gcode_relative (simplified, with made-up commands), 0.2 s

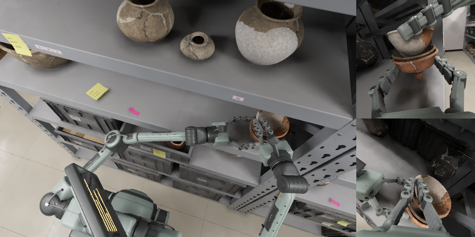R 531 -470 1339, 87 37 -32, 44 -88 19, 7. L 541 -476 1256, 39 -92 -3, -92 -39 0, 96. Camera 90 -302 2023, 47 14 -87, 30 -95 1

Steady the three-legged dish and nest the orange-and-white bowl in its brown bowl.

T1 G91 G1 X0.1 Y0.1 Z0.0 A0.0 B0.0 C0.0 S0.0
T2 G91 G1 X0.6 Y0.2 Z-0.1 A0.0 B0.0 C0.0 S99.0
